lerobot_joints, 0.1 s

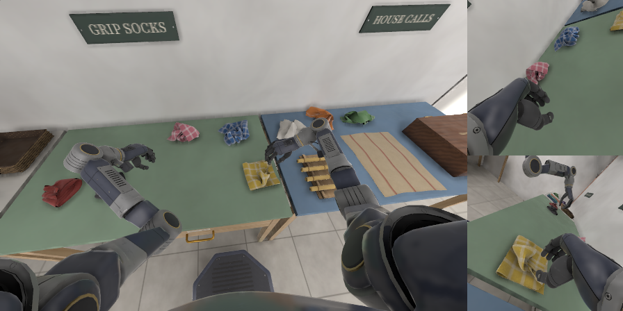R joints 44 51 -49 50 87 -98 -98, 509 -248 896, -1 26 -97, -3 97 26, 31, tips 15 24 124, 21 70 125, 4 70 125, -12 70 121, -28 73 109. L joints -3 34 42 90 16 -96 -61, 532 306 944, 8 -4 -100, -88 47 -9, 21, tips 15 -29 124, 21 -65 125, 4 -65 125, -13 -65 122, -27 -67 109. Torso joints 638. Base. Camera 109 -9 1492, 61 -7 -79, -12 -99 0
{"right_j1.pos": 44.3, "right_j2.pos": 50.5, "right_j3.pos": -49.4, "right_j4.pos": 50.2, "right_j5.pos": 87.3, "right_j6.pos": -97.7, "right_j7.pos": -97.6, "right_grip.pos": 32, "right_thumb_x.pos": 14.9, "right_thumb_y.pos": 23.6, "right_thumb_z.pos": 124.1, "right_index_x.pos": 21.0, "right_index_y.pos": 69.8, "right_index_z.pos": 125.3, "right_middle_x.pos": 3.8, "right_middle_y.pos": 69.7, "right_middle_z.pos": 124.9, "right_ring_x.pos": -12.4, "right_ring_y.pos": 70.0, "right_ring_z.pos": 121.3, "right_little_x.pos": -27.6, "right_little_y.pos": 72.8, "right_little_z.pos": 108.9, "left_j1.pos": -3.1, "left_j2.pos": 34.0, "left_j3.pos": 42.3, "left_j4.pos": 89.6, "left_j5.pos": 15.6, "left_j6.pos": -96.4, "left_j7.pos": -61.4, "left_grip.pos": 22, "left_thumb_x.pos": 15.1, "left_thumb_y.pos": -29.0, "left_thumb_z.pos": 124.4, "left_index_x.pos": 20.9, "left_index_y.pos": -64.9, "left_index_z.pos": 125.4, "left_middle_x.pos": 4.1, "left_middle_y.pos": -64.8, "left_middle_z.pos": 125.0, "left_ring_x.pos": -12.6, "left_ring_y.pos": -65.2, "left_ring_z.pos": 121.8, "left_little_x.pos": -27.3, "left_little_y.pos": -67.5, "left_little_z.pos": 109.5, "t1.pos": 638.4, "forward.pos": 0.0, "left.pos": 0.0, "turn_left.pos": 0.0}

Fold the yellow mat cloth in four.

{"right_j1.pos": 45.3, "right_j2.pos": 49.3, "right_j3.pos": -50.3, "right_j4.pos": 54.7, "right_j5.pos": 85.1, "right_j6.pos": -96.2, "right_j7.pos": -93.4, "right_grip.pos": 61, "right_thumb_x.pos": 14.9, "right_thumb_y.pos": 6.6, "right_thumb_z.pos": 124.1, "right_index_x.pos": 21.0, "right_index_y.pos": 86.8, "right_index_z.pos": 125.3, "right_middle_x.pos": 3.8, "right_middle_y.pos": 85.7, "right_middle_z.pos": 124.9, "right_ring_x.pos": -12.4, "right_ring_y.pos": 83.0, "right_ring_z.pos": 122.3, "right_little_x.pos": -27.6, "right_little_y.pos": 89.8, "right_little_z.pos": 108.9, "left_j1.pos": -3.1, "left_j2.pos": 34.0, "left_j3.pos": 42.3, "left_j4.pos": 89.7, "left_j5.pos": 15.6, "left_j6.pos": -96.5, "left_j7.pos": -61.4, "left_grip.pos": 22, "left_thumb_x.pos": 15.0, "left_thumb_y.pos": -29.1, "left_thumb_z.pos": 124.4, "left_index_x.pos": 21.4, "left_index_y.pos": -64.6, "left_index_z.pos": 125.4, "left_middle_x.pos": 3.7, "left_middle_y.pos": -65.2, "left_middle_z.pos": 125.8, "left_ring_x.pos": -12.6, "left_ring_y.pos": -65.3, "left_ring_z.pos": 122.0, "left_little_x.pos": -27.3, "left_little_y.pos": -67.4, "left_little_z.pos": 109.7, "t1.pos": 638.4, "forward.pos": 0.0, "left.pos": 0.2, "turn_left.pos": 0.0}
